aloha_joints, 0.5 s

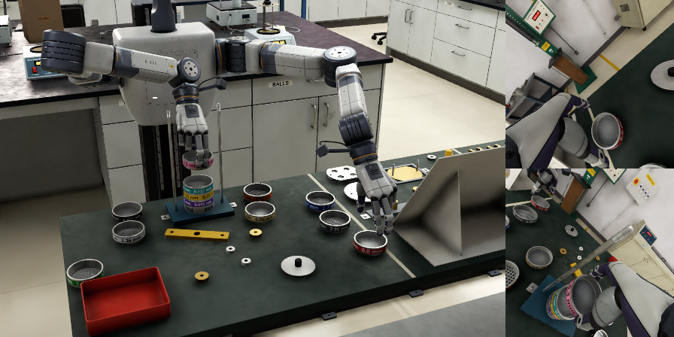R joints 113 15 -104 128 70 -88 112, 409 0 170, 0 -8 -100, 100 2 0, 74, tips 15 5 125, 24 94 127, 6 92 125, -10 42 56, -22 41 51. L joints 92 45 -105 69 73 -47 33, 724 354 82, -1 9 -100, -100 0 1, 95, tips 15 9 124, 24 -101 126, 6 -102 125, -10 -40 66, -21 -39 60. Torso joints 600. Base. Camera 1772 -300 800, -85 29 -43, 32 95 -1
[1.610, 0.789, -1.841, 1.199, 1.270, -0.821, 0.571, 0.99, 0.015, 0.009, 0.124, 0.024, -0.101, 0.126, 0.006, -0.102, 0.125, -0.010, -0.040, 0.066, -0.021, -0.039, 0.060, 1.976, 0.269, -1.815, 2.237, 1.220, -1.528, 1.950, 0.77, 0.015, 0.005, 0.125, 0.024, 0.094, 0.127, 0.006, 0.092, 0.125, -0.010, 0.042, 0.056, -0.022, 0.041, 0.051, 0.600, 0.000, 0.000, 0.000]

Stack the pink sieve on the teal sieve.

[1.600, 0.787, -1.840, 1.191, 1.262, -0.808, 0.574, 0.99, 0.015, 0.009, 0.125, 0.024, -0.102, 0.126, 0.006, -0.103, 0.125, -0.010, -0.040, 0.066, -0.021, -0.039, 0.060, 1.974, 0.270, -1.817, 2.238, 1.217, -1.528, 1.950, 0.61, 0.016, 0.024, 0.125, 0.023, 0.087, 0.128, 0.006, 0.080, 0.124, -0.011, 0.042, 0.056, -0.021, 0.041, 0.051, 0.600, 0.000, 0.000, 0.000]
